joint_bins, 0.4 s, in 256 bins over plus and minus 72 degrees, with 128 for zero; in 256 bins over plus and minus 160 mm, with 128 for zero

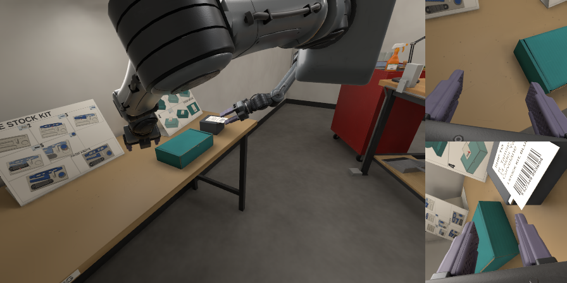R joints 45 55 -104 113 34 -28 -56, 476 -143 111, 80 42 -43, -19 -50 -85, 48. L joints 72 83 -99 112 -20 -5 -102, 511 363 186, 61 -37 -71, -51 -86 0, 80. Torso joints 494. Base. Camera -49 747 509, 50 -73 -46, -84 -55 -4

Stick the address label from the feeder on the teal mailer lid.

121 127 130 129 143 115 142 130 128 128 128 128 128 128 128 217 128 128 128 128
